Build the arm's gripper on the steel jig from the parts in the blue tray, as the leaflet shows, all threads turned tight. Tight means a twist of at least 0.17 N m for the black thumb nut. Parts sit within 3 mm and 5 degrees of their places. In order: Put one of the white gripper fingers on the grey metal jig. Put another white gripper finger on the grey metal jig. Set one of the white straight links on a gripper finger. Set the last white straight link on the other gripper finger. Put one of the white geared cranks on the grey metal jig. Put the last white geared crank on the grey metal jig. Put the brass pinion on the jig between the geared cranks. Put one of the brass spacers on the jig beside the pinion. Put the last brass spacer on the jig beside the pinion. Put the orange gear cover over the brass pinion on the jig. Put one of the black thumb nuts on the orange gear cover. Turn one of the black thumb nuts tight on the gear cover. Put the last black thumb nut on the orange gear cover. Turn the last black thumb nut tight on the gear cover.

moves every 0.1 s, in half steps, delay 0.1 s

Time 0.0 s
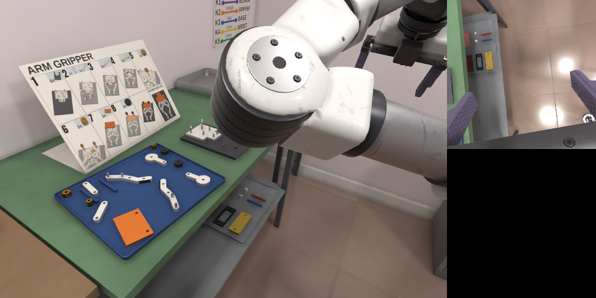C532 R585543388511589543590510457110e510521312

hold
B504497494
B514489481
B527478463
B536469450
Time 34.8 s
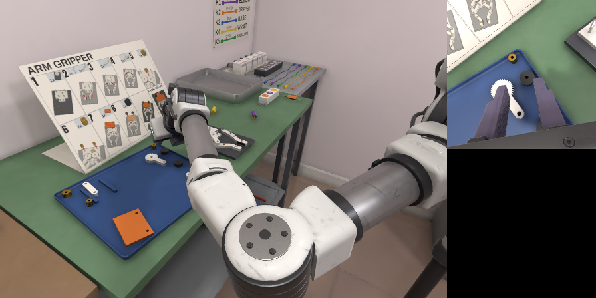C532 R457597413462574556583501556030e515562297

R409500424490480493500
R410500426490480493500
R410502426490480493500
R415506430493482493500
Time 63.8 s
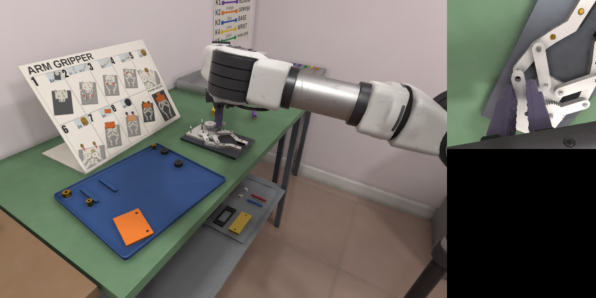C532 R499604457499600501515501401013e507535367

R498508499
R500510500
R500510500
R500510500
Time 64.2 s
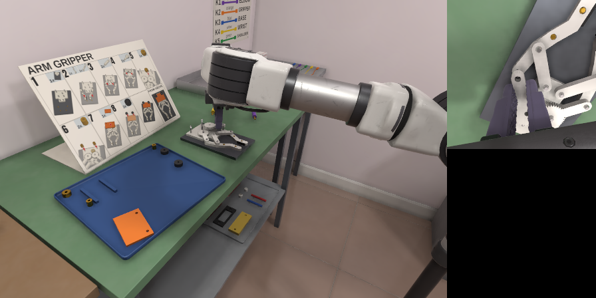C532 R499606457499600501515501401013e507536368

R500512500
R500512500
R500510500
R500508500
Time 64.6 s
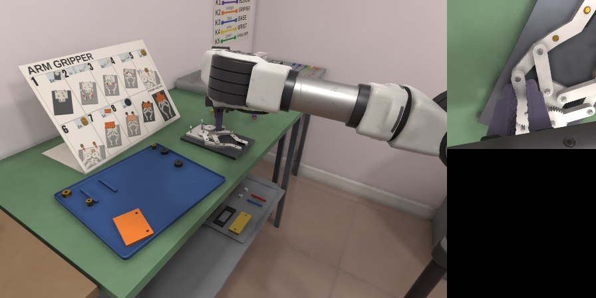C532 R498608457499600501515501401013e507537368

hold
hold
R500502500500500500510
R500502500500500500504
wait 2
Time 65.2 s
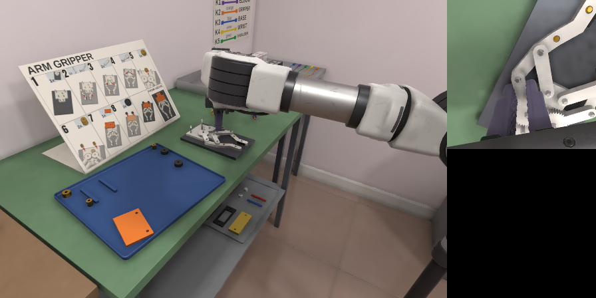C532 R498609457499600501515501401013e507537368

hold
hold
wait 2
R501484503
R496466499501496498504
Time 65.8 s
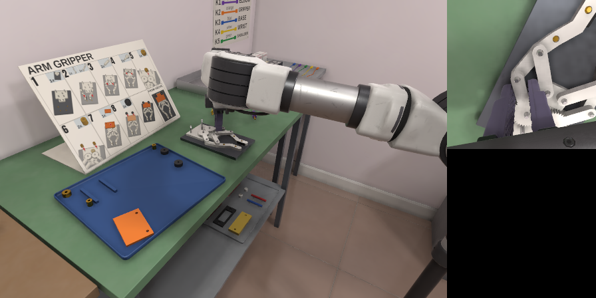C532 R498609457499600501515501401017e507537368

R475452479502480494500
R452454457503460488500
R434466440505446484500
R427480436508440481500
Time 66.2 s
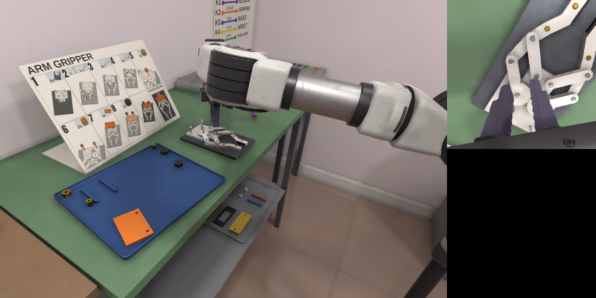C532 R492600452504600503533502406021e505534360

R427492433509436482500
R429496437511436483500
R432498439513438484500
R436498441514438485500
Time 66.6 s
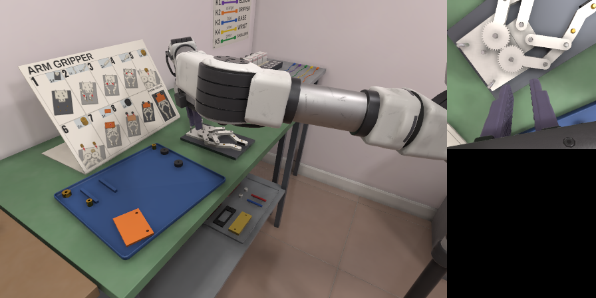C532 R478598439513598514570501429021e502536344

R436498444518438488500
R438498445518438490500
R440500446519438493500
R440500446520438494500
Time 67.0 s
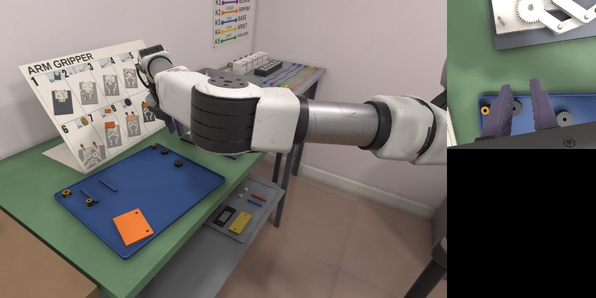C532 R465598427511594531594501465021e503539328

R440498446519438496500
R441498444520436499500
R442500446521436502500
R441500447519438503500
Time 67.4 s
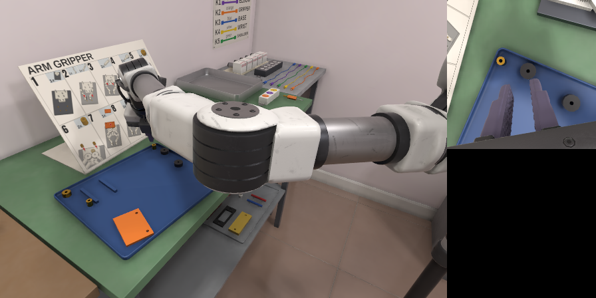C532 R453598416495589546600501509021e506540312

R441498447520438506500
R440498446519438508500
R439500443518436509500
R438498445517436511500
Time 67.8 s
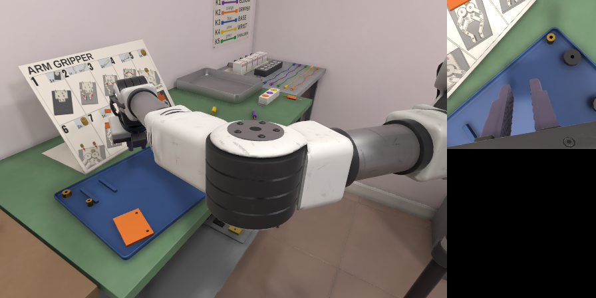C532 R441597405470581550587500550021e510538301

R436498444515438514500
R436498441513438516500
R434500440512436518500
R431502438511436517500
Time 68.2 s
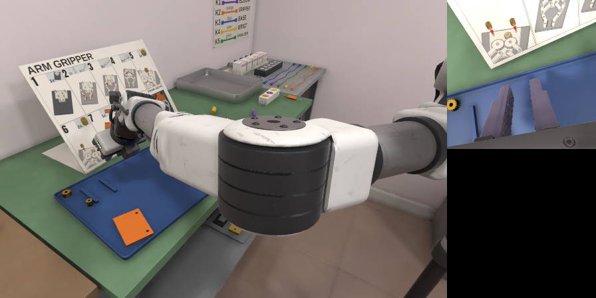C532 R428597394443572540558500582021e512536298

R427504436510438518500
R429508437507440519500
R436514444502448518500
R447518453500456514500
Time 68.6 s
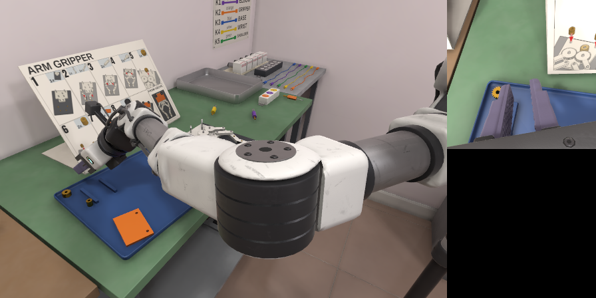C532 R414598381423562516519499598021e510545300

R464522467501468510500
R480522480500478507500
R491516492
R497508498499496502500
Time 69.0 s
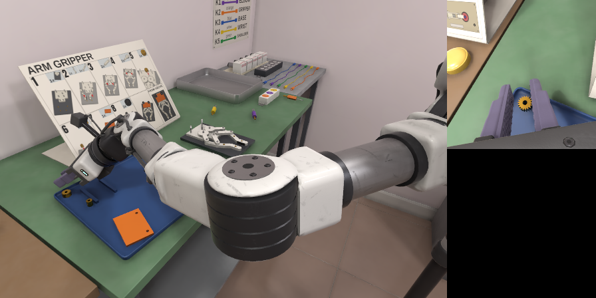C532 R408602375418557500500500600021e509550304

R500502500
hold
hold
R502508501
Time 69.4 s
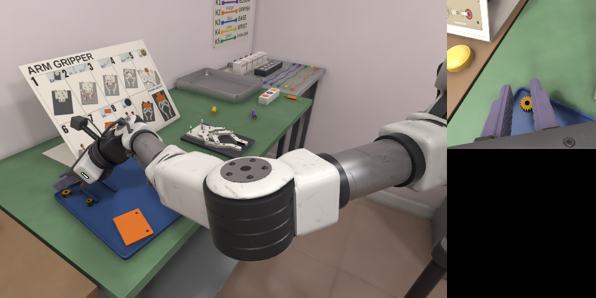C532 R408603375417556499499500600021e509551305

R502516501
R502524501
R500526500
R500524500
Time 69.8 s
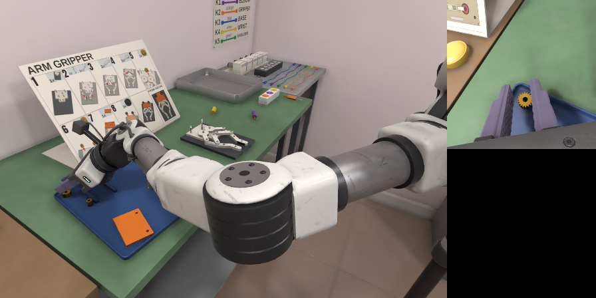C532 R408607375417556499499500600021e509553305

R500518500
R500510500
hold
hold
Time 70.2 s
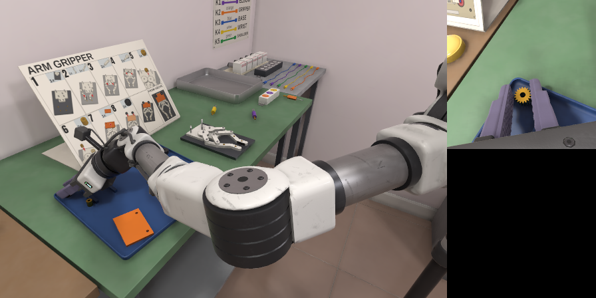C532 R408609375417556499499500600021e509555305

R500500500500500500479
hold
hold
hold
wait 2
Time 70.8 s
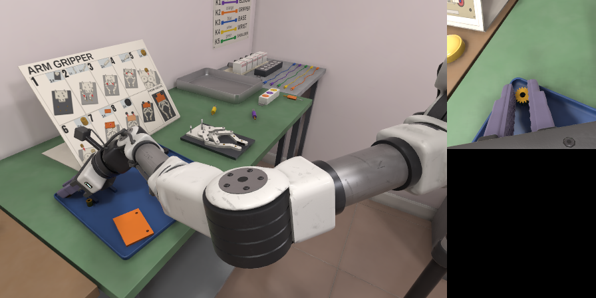C532 R408609375417556499499500600016e509555305

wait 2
R500482500
R503464502e498470496
R520448520500504500500e498466496
R540448545500508500500e498470499
R562458569500514500500e496476502
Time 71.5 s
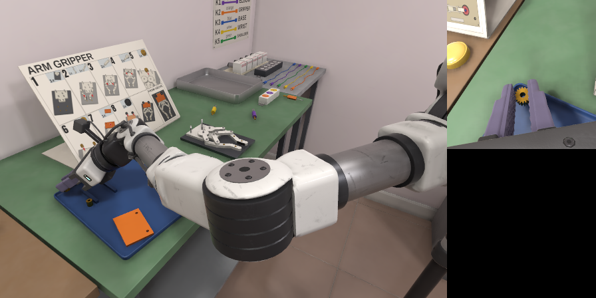C532 R410602377417556501501500600016e509549304

R573474582500516500500e496480507
R579486588498518499500
R579486590500518500500
R582494590500520500500
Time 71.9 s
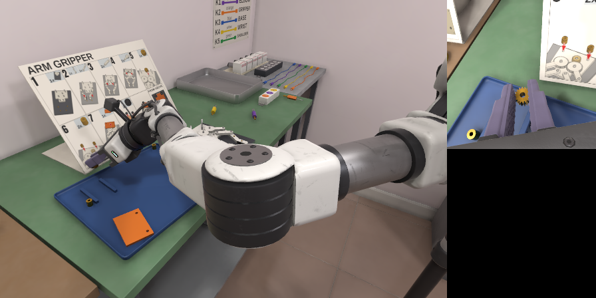C532 R425596394418557510512500599016e508547307

R582494590500520500500e491498525
R581494591501522498500e489494531
R582494590500522500500e489496536
R582494590500522500500e488496540
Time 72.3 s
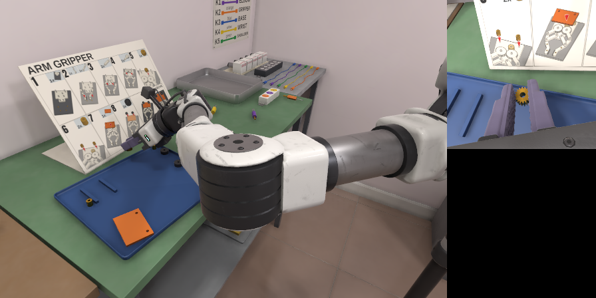C532 R441595412420557522526500597016e506546313

R582494590500522500500
R581494591500522500500
R581492591500520500500
R581494591500520500500e489498560
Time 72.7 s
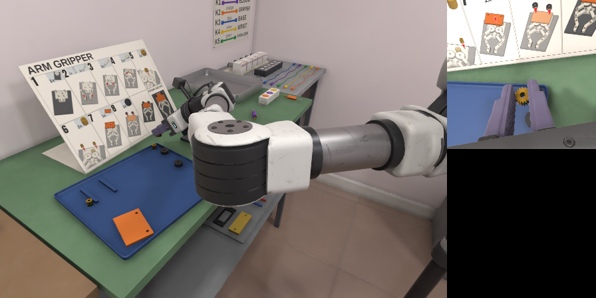C532 R458594430424556533540500591016e503547323

R581496589500520500500e492496564
R580500586500518500500e494500568
R575502583500516500500e496506564
R564512571500514500500e499514559
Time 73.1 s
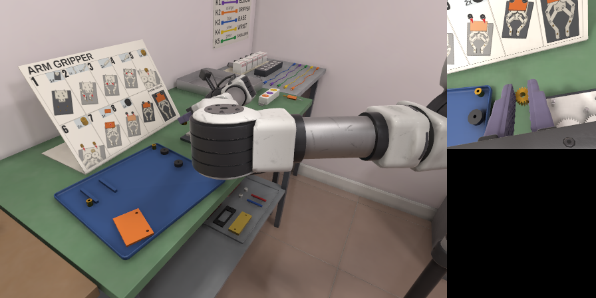C532 R474593448429556543552500586016e502547337

R550518555500510500500e501516549
R533526534501506498500e502518530
R517524518501504498500e502514516
R504516505
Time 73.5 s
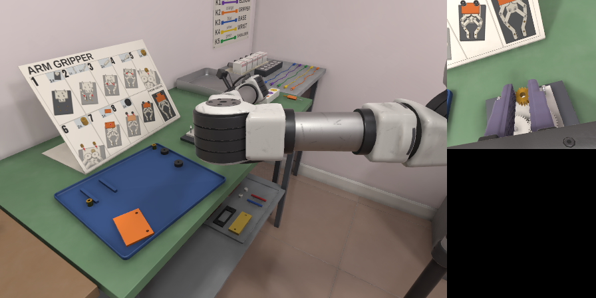C532 R483597458432557547557500582016e502550344

R500506500
hold
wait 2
R500502500
R500506500
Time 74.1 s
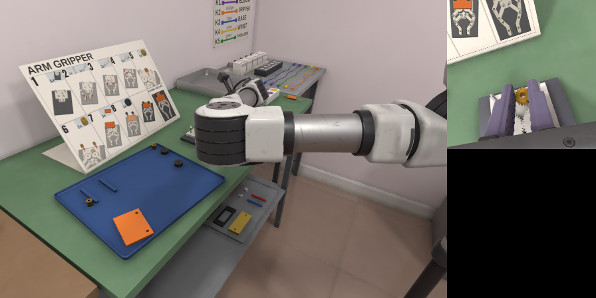C532 R483599458433557548558500582016e502551344

R500508500499498502500
R500510500
R500512500
R500512500
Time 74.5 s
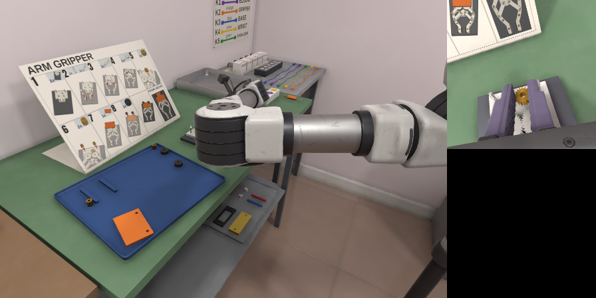C532 R484601458432557547557501582016e502552345

R500510500
R500508500
R500510500
R500510500
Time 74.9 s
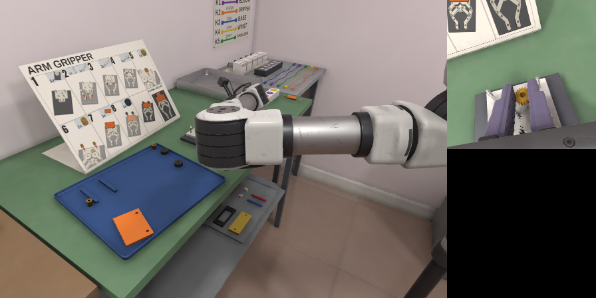C532 R483603458432556547557501582016e503553345

R500510500
R500508500
R500510500
R500510500
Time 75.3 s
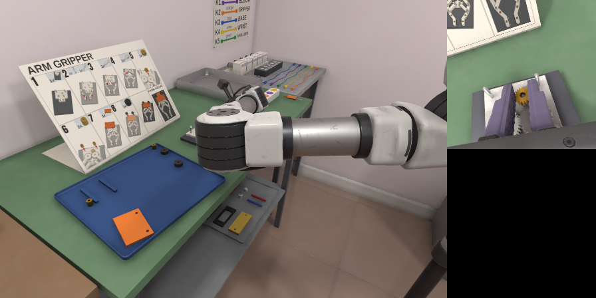C532 R483604459432556547557501582016e503554345

R500508500
hold
hold
R500502500499500497510
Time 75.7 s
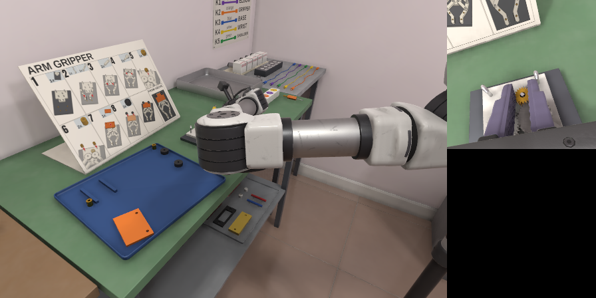C532 R483605459432556547557501582016e503555345

R500502500499500497509
R500502500500500500500
hold
hold
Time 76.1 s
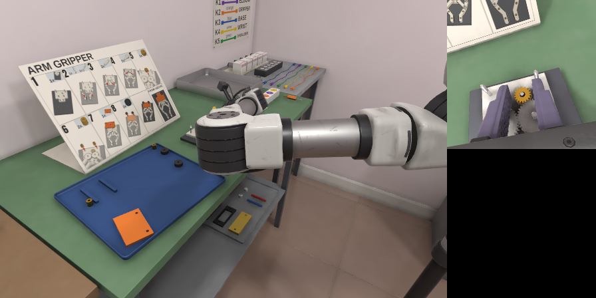C532 R483606459432556547557500582025e503555345

hold
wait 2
R500482500
R498464496500498500500e497474498
R485446478500492500500
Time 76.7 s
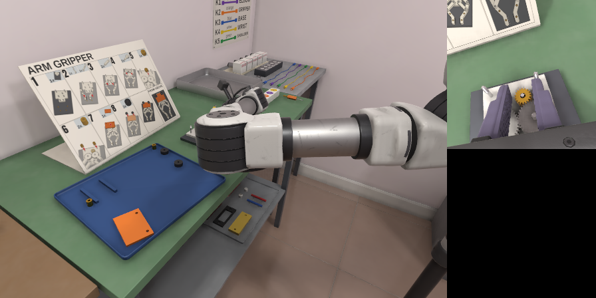C532 R483602458432556547557500582025e503553345

R472442455498482499504
R453456429500470500500
R443478412500464500500e499488461
R438496404500460500500e500494460
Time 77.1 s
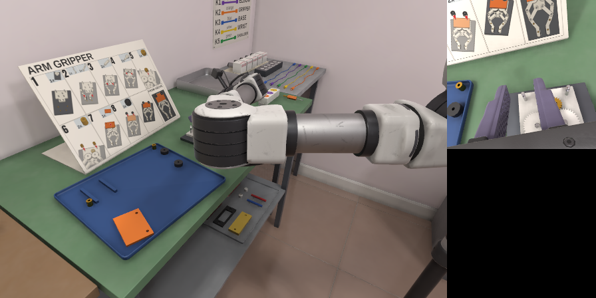C532 R475594446425557534541500591029e502548338

R440500406498458499500
R444502411498458499500
R446504414500458500500
R447504417500458500500e501494484
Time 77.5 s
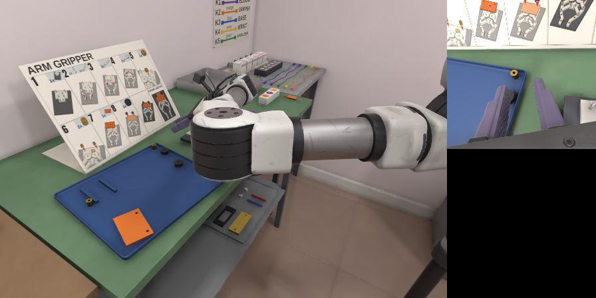C532 R464594427419557511514500599029e502549332

R448504418500460500500e500472486
R447502417498460499500e499460490
R449504417498458499500
R450504419500458500500
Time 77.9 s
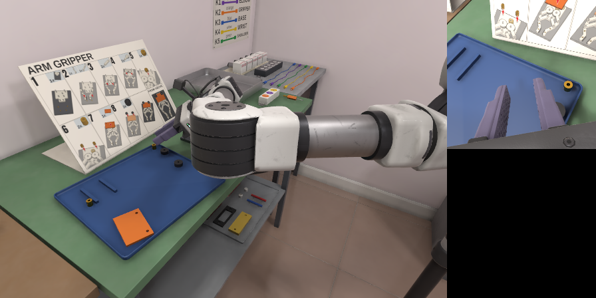C532 R453595411419558488485500599029e502544329

R450506419500458500500
R447504417500460500500
R445504416500460500500
R444504413500458500500
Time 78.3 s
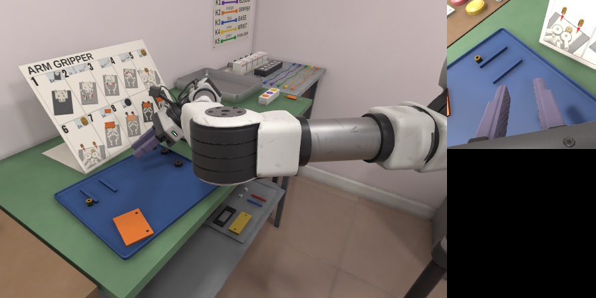C532 R443596394426558466458500591029e503546327

R444506413500458500500
R444508411500460500500
R446512412500464500500
R451518422500470500500e497460508
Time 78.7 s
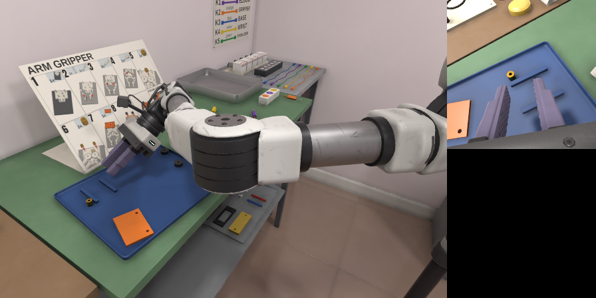C532 R431597376438558447435499576029e503548325

R461522439500476500500
R473520461499484502500
R490528479501490498500
R494516491500496500500
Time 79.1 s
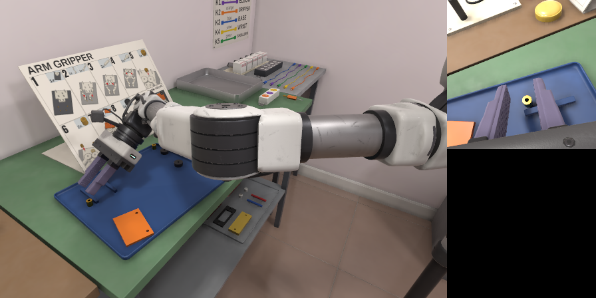C532 R425602367446558440425500567029e503545328

hold
hold
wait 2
R500508500
R499516502
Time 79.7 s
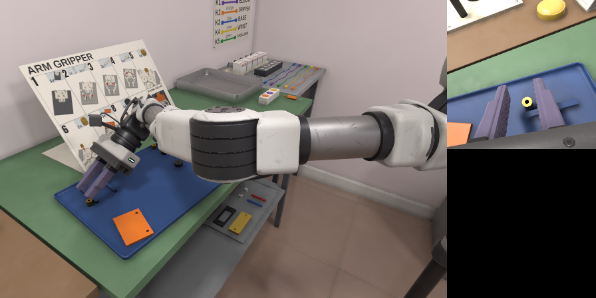C532 R425603366446558439425499566029e503545328

R499524502
R499524502
R500522500
R500518500
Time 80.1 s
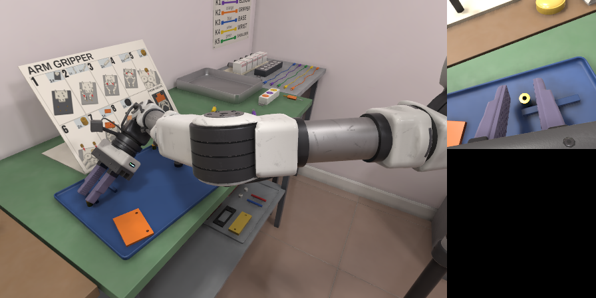C532 R425607367446558439425500566029e503548329

hold
R500504500
hold
R500500500500500500471
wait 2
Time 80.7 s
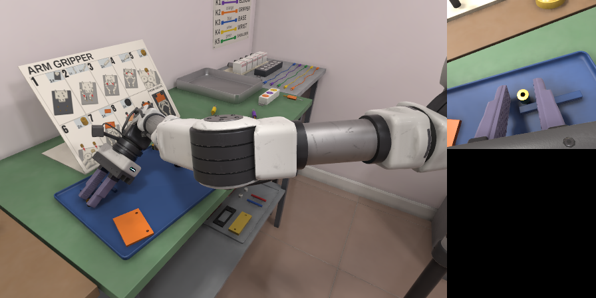C532 R425609366446558439425499566029e503549329

hold
hold
hold
hold
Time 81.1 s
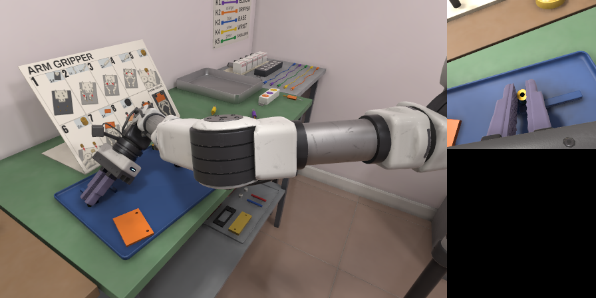C532 R425609366446558439425499566012e503549329

hold
R500484500
R502466504
R512450522500508500500
R526448544500518500500
R540456570500528500500
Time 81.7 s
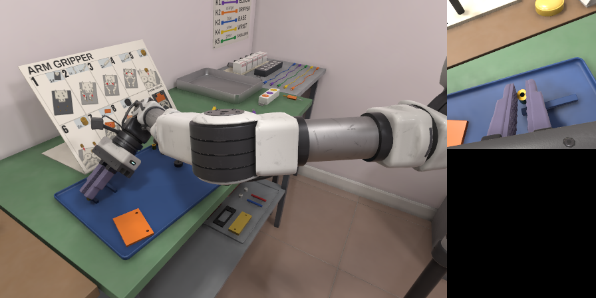C532 R427602369444558441428499569012e502544328

R551470586500532500500
R555482596500536500500
R556488594500538500500
R553490590500538500500
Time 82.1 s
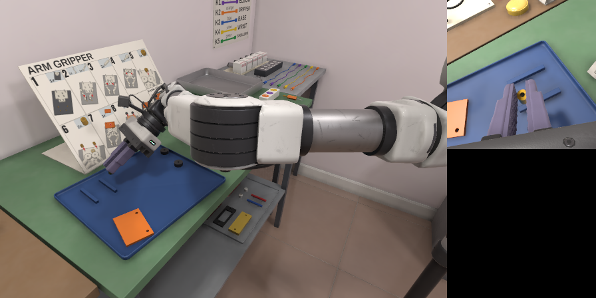C532 R437596387432558456445499584012e502540329

R552492589501538498500
R550494588501538498500
R549494585500540500500
R549492585500540500500
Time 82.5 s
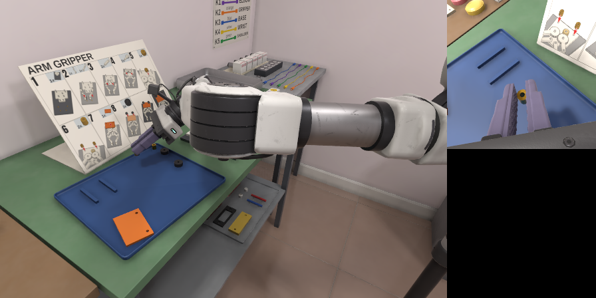C532 R447595404423558475469499595012e502538332

R549492585500540500500
R551492586500538500500
R551494586500538500500e500490529
R553494590500538500500e501486532
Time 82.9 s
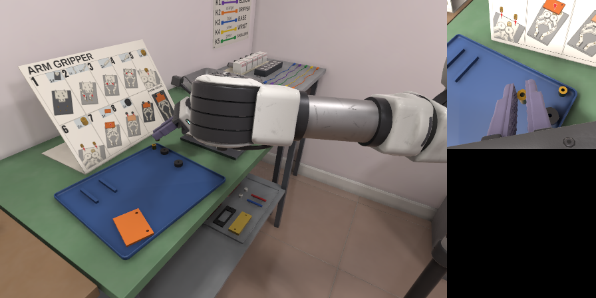C532 R457593422418558497496500600012e502536337

R554496593500540500500
R554498593500538500500
R552504592500534500500
R545510577501528498500
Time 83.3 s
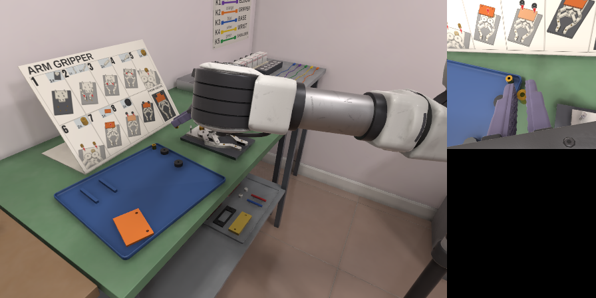C532 R468592440420558518522500597012e502535345

R536518562501522498500
R522522536500514500500
R512524518500508500500
R504516505500504500500
